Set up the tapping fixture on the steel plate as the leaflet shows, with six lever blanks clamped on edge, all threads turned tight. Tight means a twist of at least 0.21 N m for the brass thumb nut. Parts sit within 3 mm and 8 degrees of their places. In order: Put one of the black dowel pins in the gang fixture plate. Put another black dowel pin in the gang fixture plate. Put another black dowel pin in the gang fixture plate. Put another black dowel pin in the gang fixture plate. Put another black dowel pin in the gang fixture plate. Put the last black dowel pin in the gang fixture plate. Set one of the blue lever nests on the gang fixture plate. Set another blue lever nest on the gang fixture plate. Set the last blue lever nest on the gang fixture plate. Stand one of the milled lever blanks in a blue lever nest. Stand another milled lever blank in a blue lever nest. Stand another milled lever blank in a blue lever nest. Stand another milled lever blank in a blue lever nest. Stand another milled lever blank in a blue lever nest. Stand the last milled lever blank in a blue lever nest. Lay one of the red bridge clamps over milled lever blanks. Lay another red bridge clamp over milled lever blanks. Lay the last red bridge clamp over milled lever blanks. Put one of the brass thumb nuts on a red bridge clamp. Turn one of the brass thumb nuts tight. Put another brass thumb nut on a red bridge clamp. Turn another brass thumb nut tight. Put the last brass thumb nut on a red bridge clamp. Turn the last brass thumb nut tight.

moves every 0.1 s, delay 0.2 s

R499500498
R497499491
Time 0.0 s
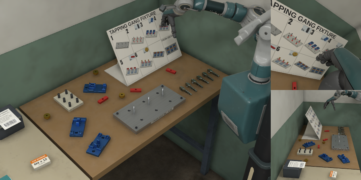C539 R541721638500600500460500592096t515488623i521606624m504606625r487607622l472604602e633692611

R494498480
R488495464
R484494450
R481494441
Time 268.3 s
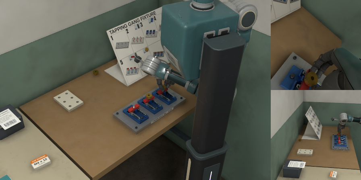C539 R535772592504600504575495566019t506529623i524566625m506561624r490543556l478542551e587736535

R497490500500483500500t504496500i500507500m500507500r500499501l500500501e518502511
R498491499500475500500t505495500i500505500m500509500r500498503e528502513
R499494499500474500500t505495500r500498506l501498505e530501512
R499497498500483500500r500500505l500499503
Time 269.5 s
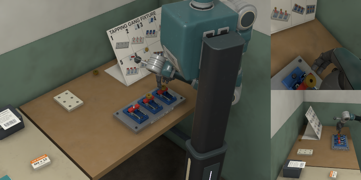C539 R534769593502600504547495588036t515522624i524573625m506572625r490540566l478539559e599736541

R500505499500476500500t500504500i500499500m500498500
R499507499t501513498i499495499m500494498r500500498l501500498
R497506499t500503500i500496500m500496500r500500501l501500500
Rt500502500m500501500r500500501
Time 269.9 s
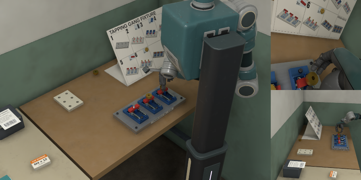C539 R535771592500600506499494600031t515524624i524570625m506571625r490540566l478539559e616733549

R499501499500501501500t501505499i500498500m500497500r500500501l500500501
Rt502521493i499492497m500490496r500500497l500500498
R500500499500503500500t504533486i498485495m500483493
R499500499500505500500t503525491i499489497m500486495r500500497l501500497
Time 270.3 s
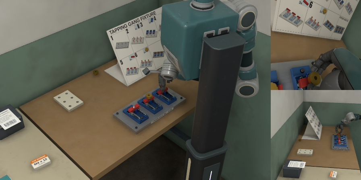C539 R534773592500600506499494600025t515529624i524568625m506570625r490540566l479539559e617733549

R499499499500506500500t502523491r500500497l501501497
R499499499500507500500r500500497
R499500500500508500500t503523491i498489497r500500497l500500498
R499500500500508500500t505526489i498487496m499484494r500500497l500500498
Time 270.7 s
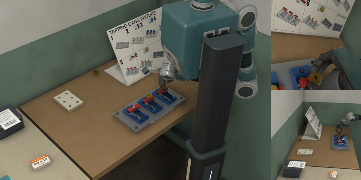C539 R534773592500600506505494600021t515532623i524566625m506569625r490540562l479539556e615734548

R500500499500508500500t506530487i497486495m499482493l500500498
R500500499500508500500t507533485i497484495m499480492r500501497l500501498
R500500499500508500500
R500500499500508499500t508533484l500501499
